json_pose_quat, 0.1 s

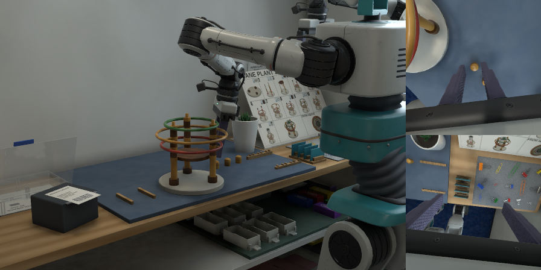R 435 -220 304, 0 0 -100, 0 -100 0, 128. L 487 167 67, 8 15 -98, 87 -50 0, 34. Base. Camera -804 1261 552, 75 -61 -25, -63 -78 0
{"right": {"position": [0.435, -0.220, 0.304], "rotation": [0.000, -1.000, 0.000, 0.000], "gripper": 0.128}, "left": {"position": [0.487, 0.167, 0.067], "rotation": [0.045, -0.861, -0.500, -0.074], "gripper": 0.034}, "base": [0.000, 0.000, 0.000]}

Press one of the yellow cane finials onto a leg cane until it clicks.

{"left": {"position": [0.487, 0.167, 0.066], "rotation": [0.045, -0.861, -0.501, -0.074]}}
